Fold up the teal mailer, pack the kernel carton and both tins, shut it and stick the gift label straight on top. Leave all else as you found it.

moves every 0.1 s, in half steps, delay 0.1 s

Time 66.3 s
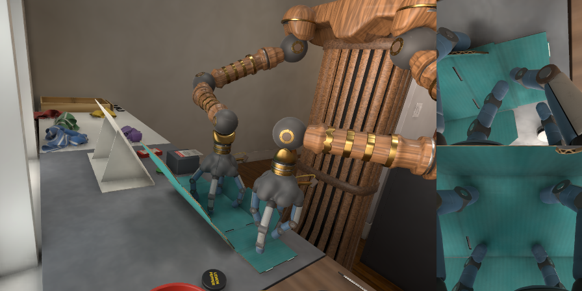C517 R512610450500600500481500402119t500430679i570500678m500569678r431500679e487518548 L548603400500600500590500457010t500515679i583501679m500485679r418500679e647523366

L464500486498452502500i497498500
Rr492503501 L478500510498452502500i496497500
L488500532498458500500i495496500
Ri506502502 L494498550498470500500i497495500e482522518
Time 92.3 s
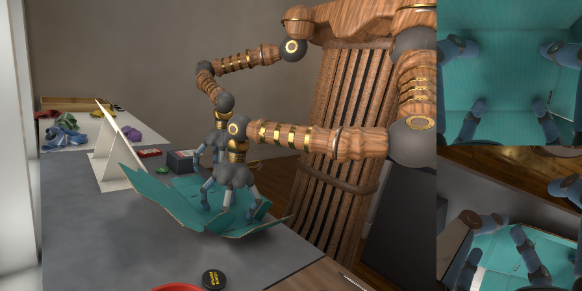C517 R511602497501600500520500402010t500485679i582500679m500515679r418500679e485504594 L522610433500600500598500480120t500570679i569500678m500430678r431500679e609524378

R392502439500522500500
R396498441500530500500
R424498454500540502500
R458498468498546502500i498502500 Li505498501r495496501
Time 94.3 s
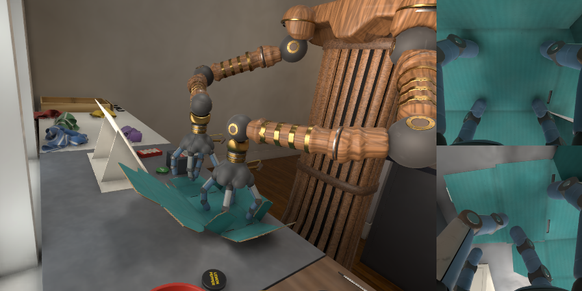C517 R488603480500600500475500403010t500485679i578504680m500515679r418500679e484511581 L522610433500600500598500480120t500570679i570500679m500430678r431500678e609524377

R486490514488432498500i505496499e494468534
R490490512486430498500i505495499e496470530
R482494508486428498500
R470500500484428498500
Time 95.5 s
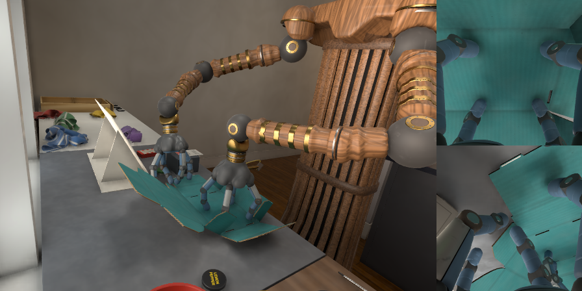C517 R470607473519595474577469444010t500485679i582500679m500515679r418500679e483505587 L522610433500600500598500480120t500570679i569500679m500430678r431500679e609524377

R532498524502482510500e496482514 Li507498501r492496501
R540492538506480512500e494470518
R546488540508480514500e494470516
R546490536510476514500r501501501e490466504 Li508497501
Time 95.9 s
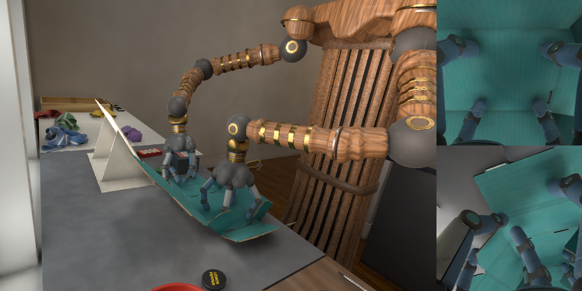C517 R479606478515596477587476456010t500485679i582500679m500515679r417499679e482502590 L522610433500600500598500480120t500570679i569500679m500430678r431500679e609524377

R542494528512468516500r502502501e486468486
R540494516516462516500r504503501e482468464
R536492500518460516500r505504500e478466438
R524488476520458518500r504505500e473460408
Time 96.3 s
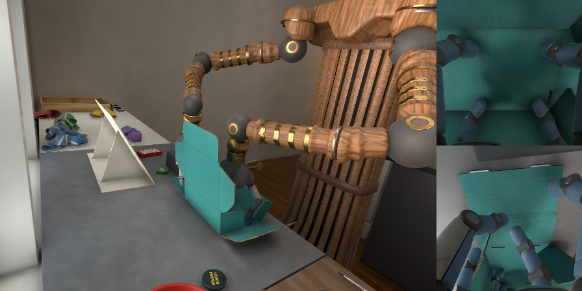C517 R486605483508599487596488473010t500485679i582500679m500515679r417499679e480495589 L522610433500600500598500480120t500570679i569500678m500430678r430500679e609524377

R514490458520462514500r501506499
R510494446512472508500r496505499 Li509498502
R508498444504484502500r491503498
R512500454502498500500r486498498
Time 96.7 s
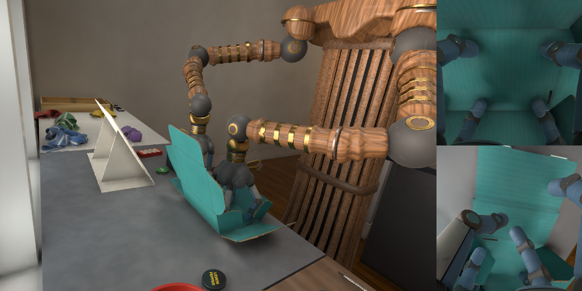C517 R489603475500600499600500500010t500485679i582500679m500515679r422504679e476489571 L522610433500600500598500480120t500570679i570500678m500430678r431500679e609524378

R514500466500504500500r485494498
R510498474500506502500r489491499
R504498480r496491501 Lr491496501
R502500488500502500500r506493502
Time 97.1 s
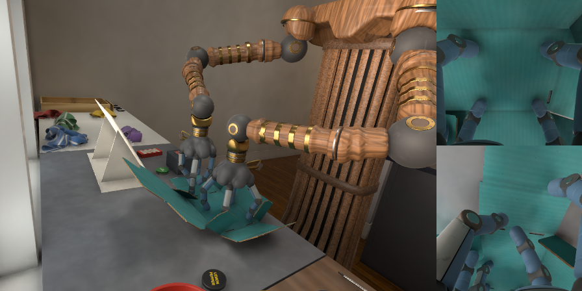C517 R491603468500600500600500497010t500485679i582500679m500515679r409497677e476491563 L522610433500600500598500480120t500570679i570500679m500430678r431500679e609524377

R498500502r511499503
R494500526500498500500r515506502
R488500550500502500500r516511501e498490544
R484500574500516500500r511511499e500488568
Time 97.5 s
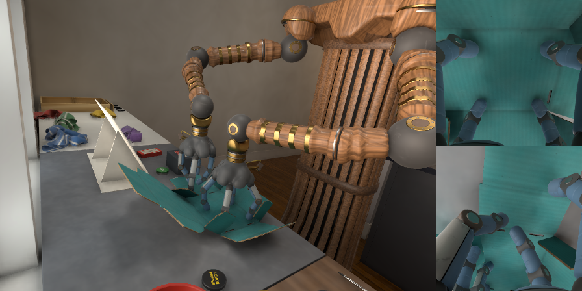C517 R490603471500600500600500497010t500485679i582500679m500515679r421497680e476491564 L522610433500600500598500481120t500570679i570500679m500430678r431500679e609524377

R482494576500522500500r501507499
R486486554500514500500r493499499 Lr490497501
R488482528r491495500
R494488508r493495500
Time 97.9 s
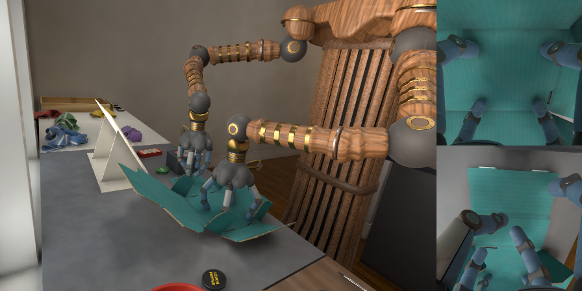C517 R487601484500600499599500486010t500485679i582500679m500515679r424504679e476488578 L522610433500600500598500481120t500570679i569500679m500430678r430500679e609524377

Rr496497500 Li510498501
hold
hold
R488464466506502492500t500483500i495500500m500517500r504500500 Lr491497502
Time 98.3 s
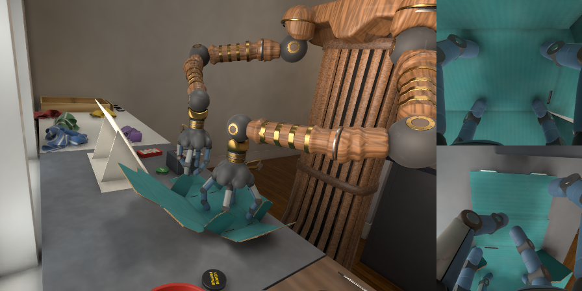C517 R486600484500600500599500486010t500485679i582500679m500515679r419500679e476487579 L522610433500600500598500480120t500570679i569500679m500430678r430500678e609524377

R474430432510506486500i490500500r509500500
R471418410512506484500i488500500r511500500
R475428408512506484500i488500500r511500500e493474396 Li511498501
R487454398508504488500i488500500r512500500e501490386
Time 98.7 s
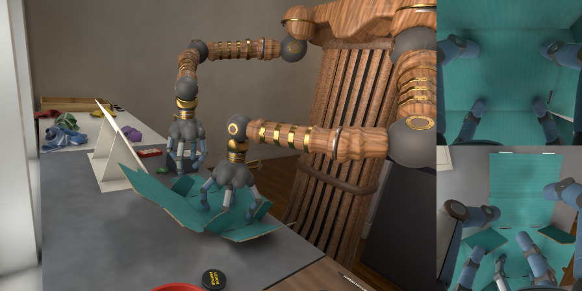C517 R482588473508600505598493483041t500469679i574500679m500529679r426500679e474483567 L522610433500600500598500480120t500570679i569500679m500430678r430500679e609524378

R499484398504502494500i488500500r512500500e509508390
R508500436502500498500i488500500r512500500 Lr490497501
R504500478i488500500r513500500
Ri488500500r513500500 Li509498502r489497501
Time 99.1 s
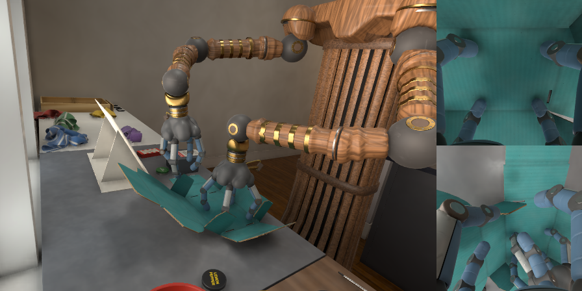C517 R481583454515598510597487480044t500468679i560500679m500532679r440500679e475482547 L522610433500600500598500480120t500570679i570500679m500430678r431500679e609524378

R500500504i488500500r513500500
Ri488500500r513500500 Lr488497501
Ri488500500r513500500
Ri488500500r513500499
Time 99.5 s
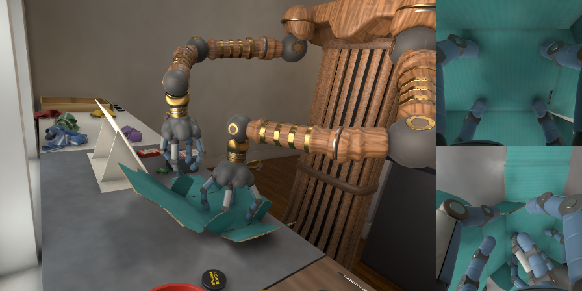C517 R481583454514599510597488480044t500468679i544500679m500532679r457500680e475482547 L522610433500600500598500480120t500570679i569500679m500430678r430500679e609524377

R500502500i489500500r507500499
Ri495500500r506500500
R500500502t500501499i499500499m500498499r502500499 Li511498501r489497502
Rt500501500i498500500m500500499r502500500
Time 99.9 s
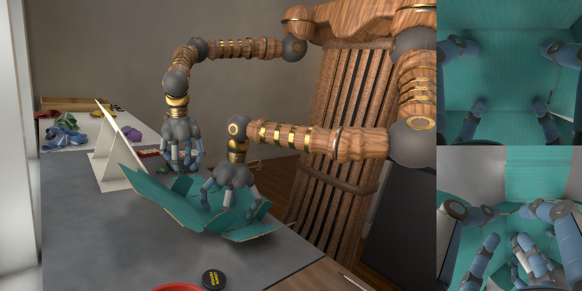C517 R481583454514599510597488480044t500468679i534500679m500532679r467500679e475482547 L522610433500600500598500480120t500570679i569500679m500430678r430500679e609524377

Rt500500501m500501500
R502514500t500499500m500501500
R504542500
R504558500
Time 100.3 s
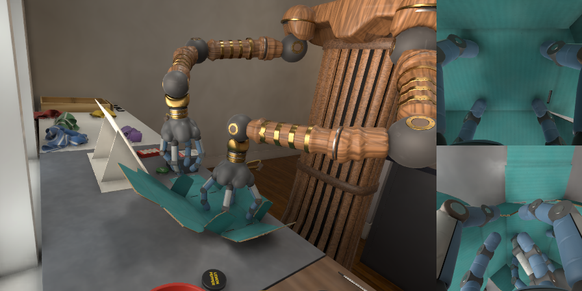C517 R480584454514599510597488480044t500468679i532500679m500532678r468500679e475483547 L522610433500600500598500480120t500570679i570500679m500430678r431500679e609524377

R502554500e508532486 Li511499501r488497501
R500542500e506520488
R502530500
R502518500
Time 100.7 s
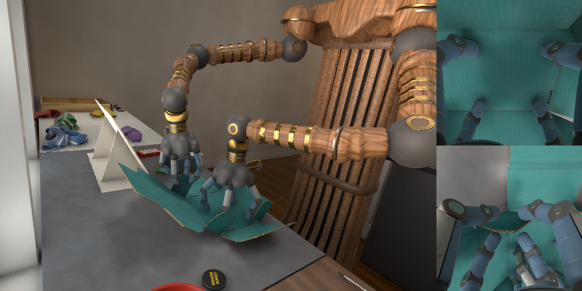C517 R481596454515598510597488480044t500468678i532500679m500532678r468500679e477489545 L522610433500600500598500480120t500570679i570500679m500430678r431500679e609524377

hold
hold
Lr487497501
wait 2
Rt500502500i497500500m500498500r503500500
Rt500504500i495500500m500496500r505500500
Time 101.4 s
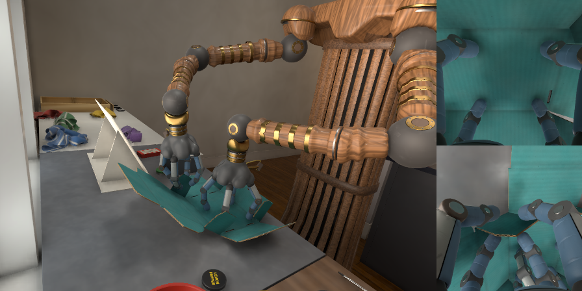C517 R481598454514599510597488480044t500468678i532500679m500532678r468500679e477491545 L522610433500600500598500480120t500570679i570500679m500430678r431500679e609524377

Ri494500500r505500500
Rt500504501i494500500m500496501r505500500
Rt500504501i494500500m500496501r505500500 Li512498501r487497500
Rt500505500i494500500m500495500r505500500
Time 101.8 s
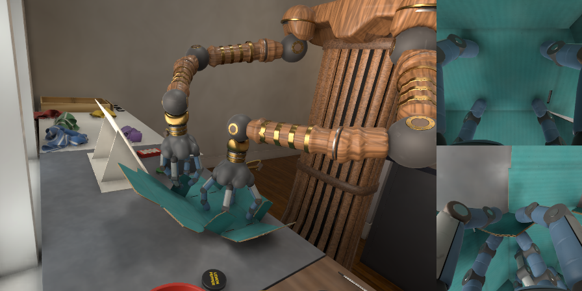C517 R481598454514599510597488480036t500473679i525500679m500528679r473500679e477491545 L522610433500600500598500480120t500570679i570500679m500430678r431500679e609524377

Rt500506500i494500500m500494500r505500500
Rt500506500i494500500m500494500r506500500
Rt500505500i494500500m500494500r506500500
Rt500506499i493500499m500494499r506500499
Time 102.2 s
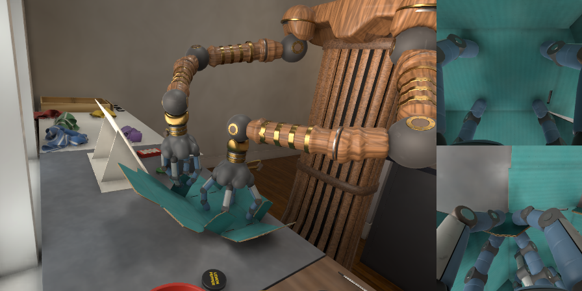C517 R481598454514599510597488480022t500480679i519500680m500521680r479500679e477491545 L522610433500600500598500480120t500570679i570500679m500430678r429500678e609524377

Rt500506499i493500499m500493499r506500499 Lr489498501
Rt500505500i496500499m500494500r506500500
Rt500504500i499500499m500495500r501500500
Rt500504500m500495500
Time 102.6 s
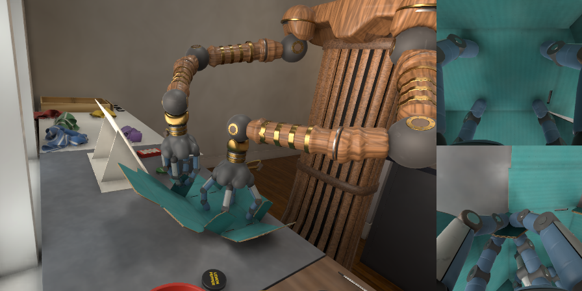C517 R481598454514599510597488481009t500486679i515499680m500515679r484501680e477491545 L522610433500600500598500480120t500570679i570500679m500430678r429500678e609524377

Rt500505500 Lr490498502
Rt500505497i490501495m500491495r511499495
Rt500514490i475501485m500477484r526499485
Rt500523482i463501473m501465472r538499473 Lr490498502
